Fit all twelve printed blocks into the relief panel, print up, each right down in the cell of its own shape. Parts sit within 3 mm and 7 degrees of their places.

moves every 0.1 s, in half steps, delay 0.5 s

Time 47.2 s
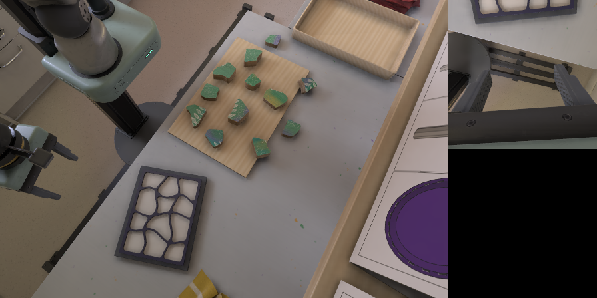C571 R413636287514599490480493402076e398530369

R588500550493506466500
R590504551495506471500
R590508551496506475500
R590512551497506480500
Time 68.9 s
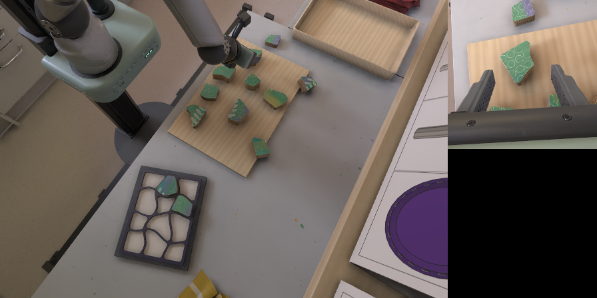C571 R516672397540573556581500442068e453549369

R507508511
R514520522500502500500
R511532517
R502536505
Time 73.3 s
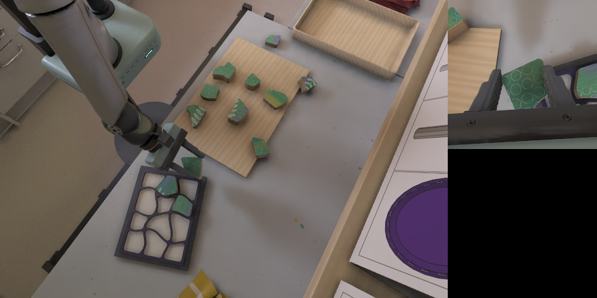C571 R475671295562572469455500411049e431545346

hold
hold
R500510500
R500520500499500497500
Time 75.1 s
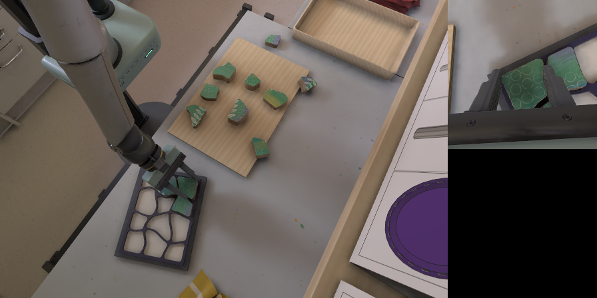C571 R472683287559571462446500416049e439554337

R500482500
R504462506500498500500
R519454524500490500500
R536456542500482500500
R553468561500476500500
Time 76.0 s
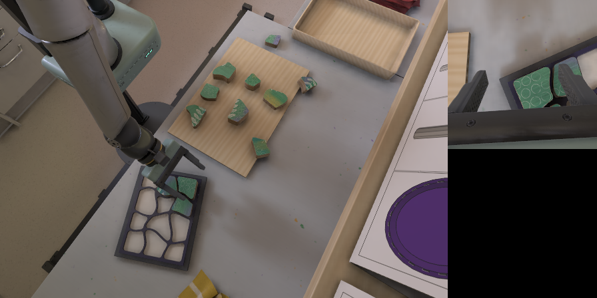C571 R476674292561571466452500412086e434547344

R567500581500468500500
R567500581500468500500
R565500580500468500500
R566500578500468500500
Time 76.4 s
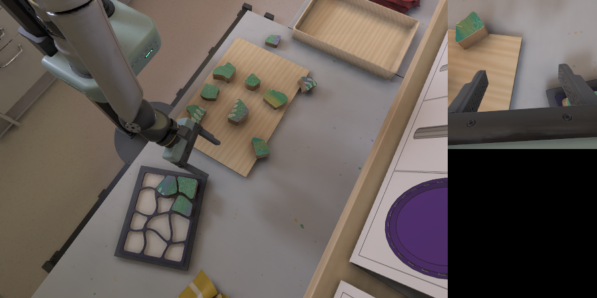C571 R491671309567572482474500404086e436545350

R565500580500468500500
R565500580500468500500
R566500578500468500500
R566500578500468500500
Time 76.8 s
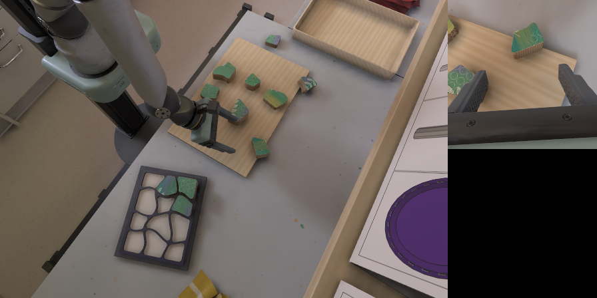C571 R506671327570572498498500400086e440546354

R563502575500470500500
R555508566500474500500
R545516554502478501500
R528520535502484501500
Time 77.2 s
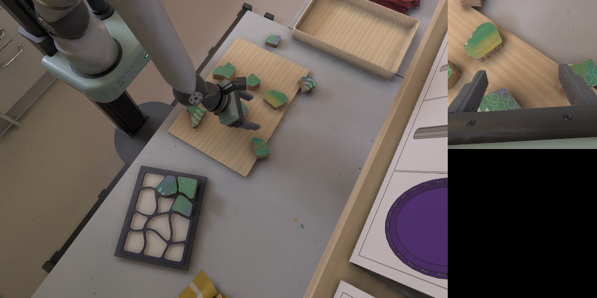C571 R521671345568572515523499403086e446548357

R513522517
R504514506501498498500
hold
hold
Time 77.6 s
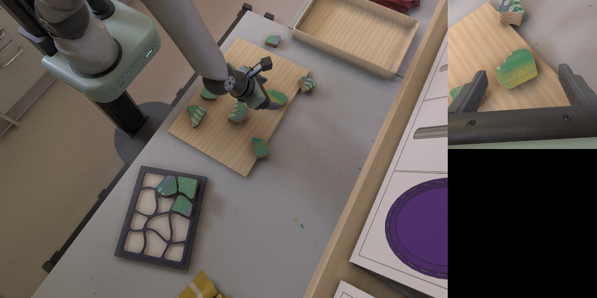C571 R533673359563572529542500409086e453553358

R508516503
R515534505500498500500
R511540506
R503538503
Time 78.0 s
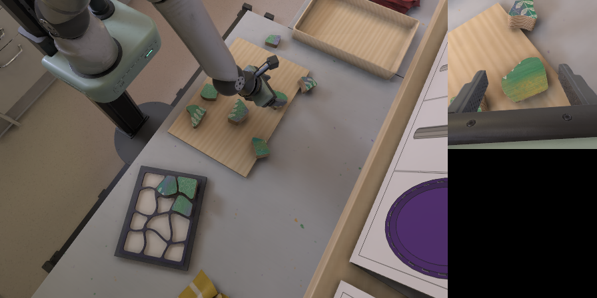C571 R535676362562572531545500411086e456555357

R500530500
R501520498
hold
hold
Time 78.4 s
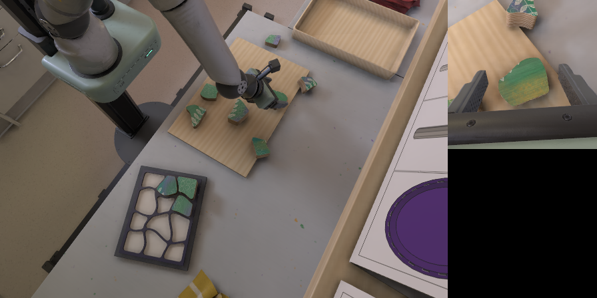C571 R537682363562572532546500411086e460560356

hold
R500500500500500500470
hold
hold
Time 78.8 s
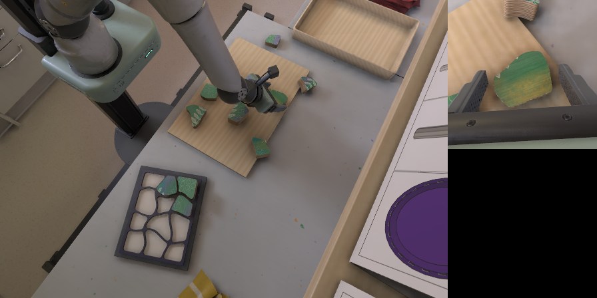C571 R537687363562572532546500411086e462563355

hold
R500496500
R500478500
R496458499500502500500
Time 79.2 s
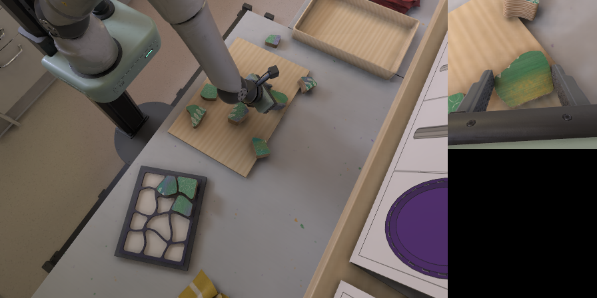C571 R537687363562572532546500411069e462563355

R483444488500504500500
R469442472500508500500
R445458451500516500500
R425480436500522500500
R417494428500524500500
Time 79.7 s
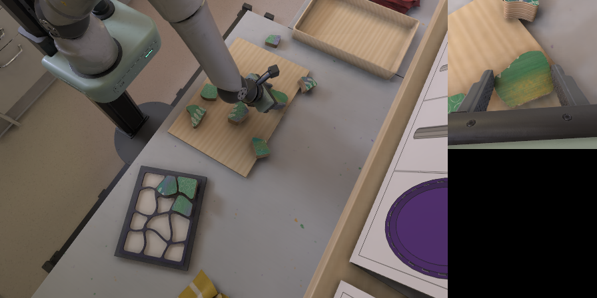C571 R537683362562572532546500411069e460560356

R416500426500524500500
R416500426500524500500
R416500426500524500500
R416500426499524502500
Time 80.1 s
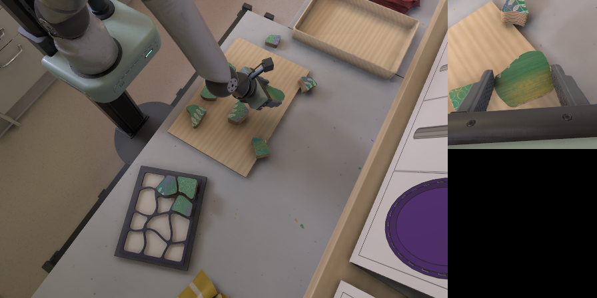C571 R527673354565572526537500407069e449550356

R416500426499524502500
R416500426500524500500
R416502426500526500500
R416500426500526500500
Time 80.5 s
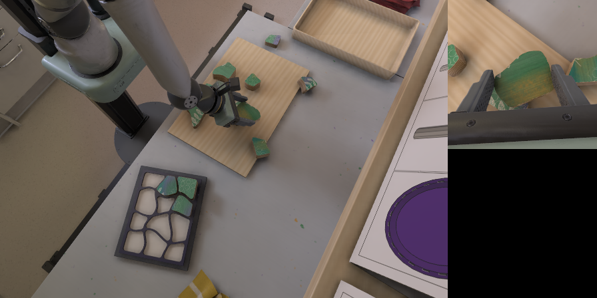C571 R508673338569572513519500402069e441547352

R414500425500524500500
R414500425500524500500
R414500425500526500500
R414500425500526500500
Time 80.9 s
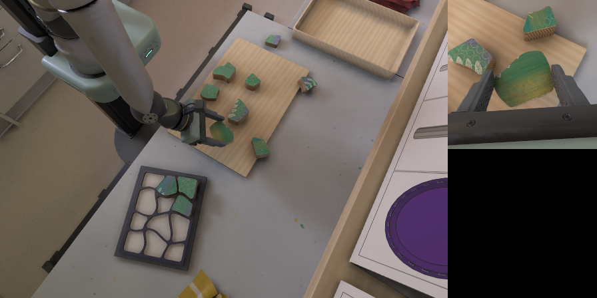C571 R489673322570572500500500400069e433545348

R414500425500524500500
R414502425500524500500
R417506428499524502500
R429514437499522502500
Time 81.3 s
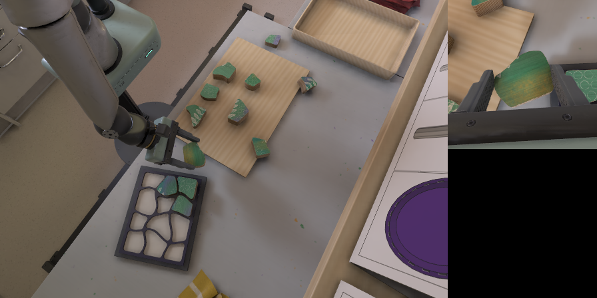C571 R470672305568572487481500402069e426545342

R441524450500518500500
R463528466500510500500
R484526484500504500500
R495516496
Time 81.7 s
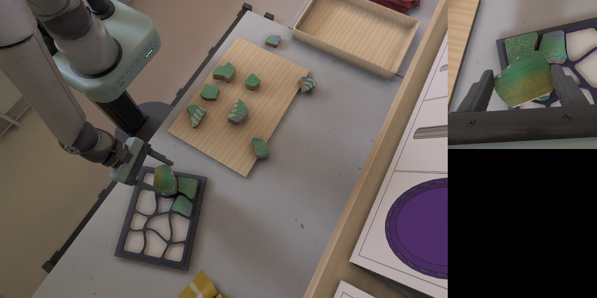C571 R451673289565572474463500407069e420547336

hold
hold
hold
R503510499
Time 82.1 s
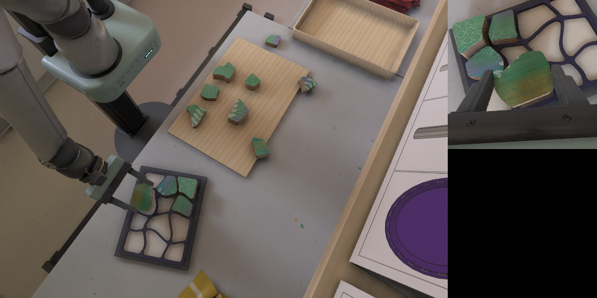C571 R440678279562572468453500412069e419552328

R503522499
R501524498
R500518500
R500514500
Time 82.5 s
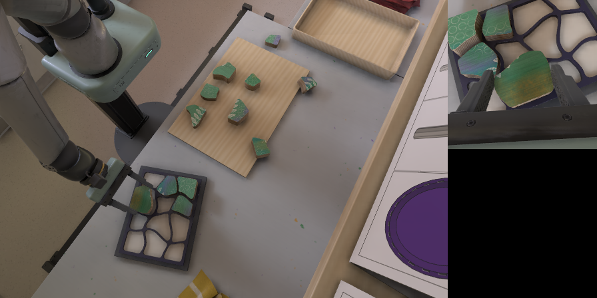C571 R440679279561572467453500412069e419553327

R500510500
R500506500
hold
R500500500
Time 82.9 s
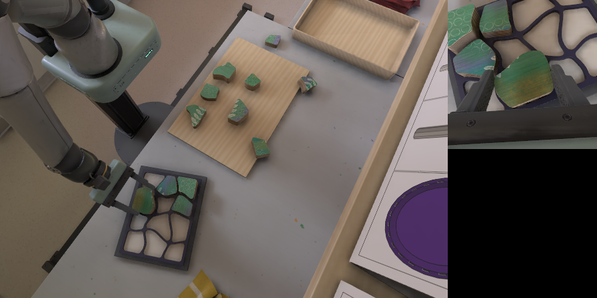C571 R440683279561572467453500412069e420556324

hold
R500500500498500499514
R500500500498500499507
hold
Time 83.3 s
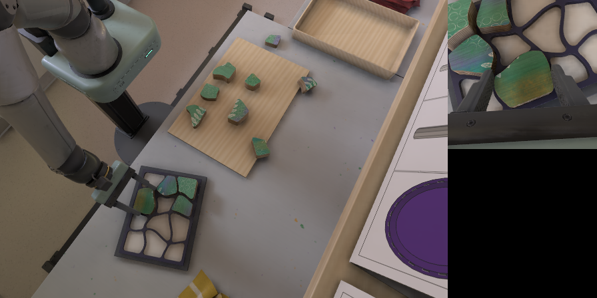C571 R440685279561572467453500412069e421558323

hold
hold
hold
R500478500
R502456501
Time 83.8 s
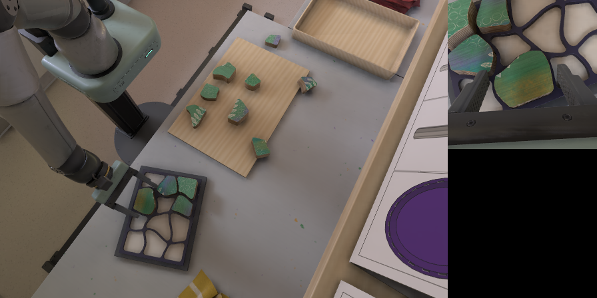C571 R440685279562572467453500412076e421558323

R519444511502498501500
R543444522501494503500
R568458535501492503500
R589476544501490503500
R598490547501486504500
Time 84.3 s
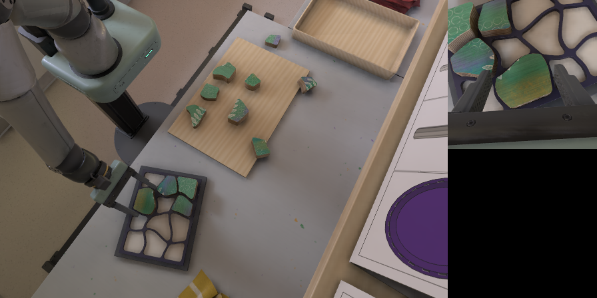C571 R440680279562571467453499412076e419554326

R600498548501486504500
R600500548503488503500
R599500550503488503500
R599500550501486503500
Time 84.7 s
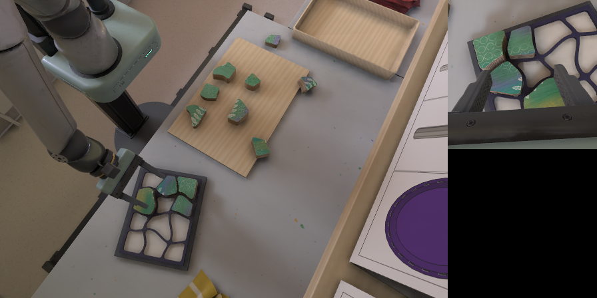C571 R454671286562573471458500409076e422545339

R599500550501486503500
R599500550501488504500
R599500550501488504500
R598500547501486503500
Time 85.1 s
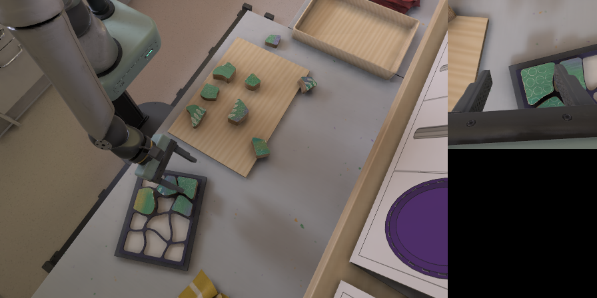C571 R476671297562575478467500406076e429545345

R596500546501486503500
R585504542499490502500
R570510535499492502500
R545518522499494502500
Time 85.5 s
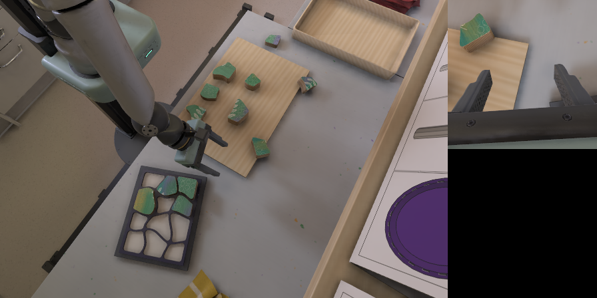C571 R499671308562577485477500403076e437546350

R524520510
R509512505500498500500
R502504501
hold
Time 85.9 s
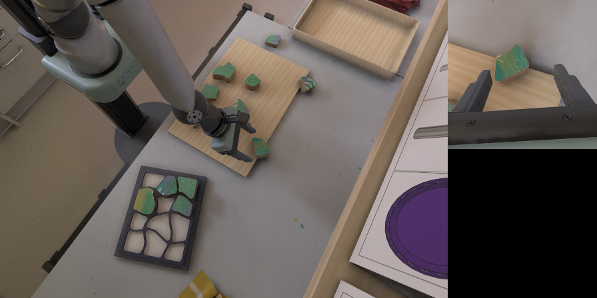C571 R518672317561579491485500401076e444549352

hold
R508512501500500500496
R513526498
R511532500
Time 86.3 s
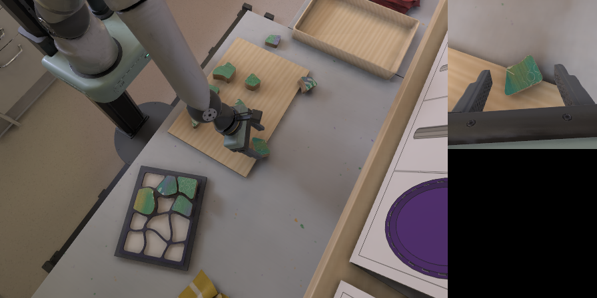C571 R521675318561579492487499401076e448552352

R503530499501500498500
R500524500
R500516500
R500506500
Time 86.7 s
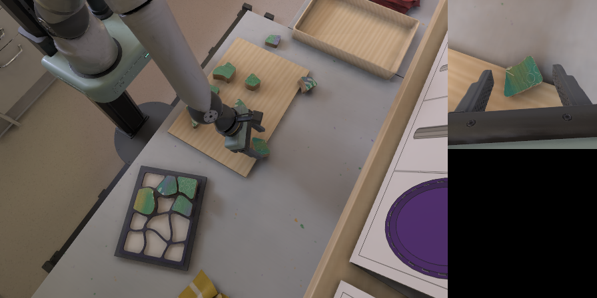C571 R522678318561579492487499401072e450554351

hold
hold
hold
R500500500502500501469
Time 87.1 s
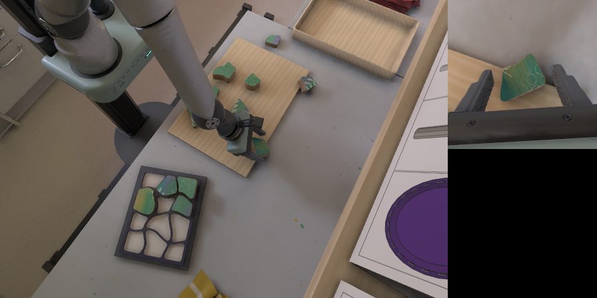C571 R523683318561578492487500401072e454557350

hold
hold
hold
R498490499
R498470499
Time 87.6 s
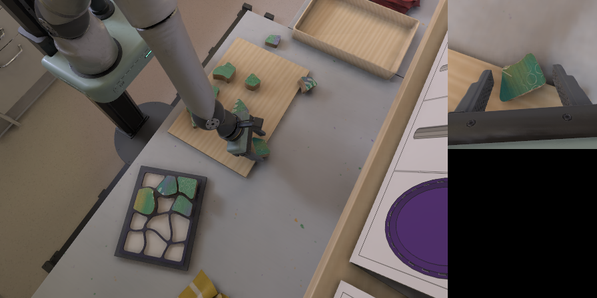C571 R523684318561579492487500401071e454558350

R489456496499508504500
R475454491499518508500
R464460487502526511500
R457470485504532512500
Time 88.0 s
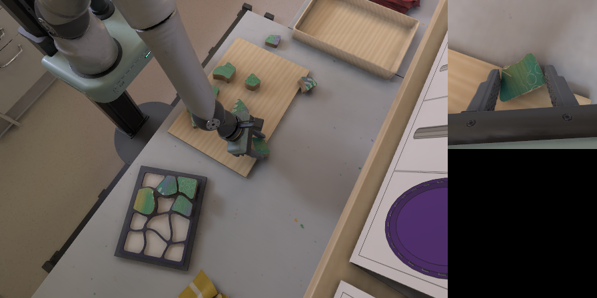C571 R523684318561579493487501401053e453557350

R455478484504534512500
R452484485504534512500
R451486483504534512500
R452490485507534511500
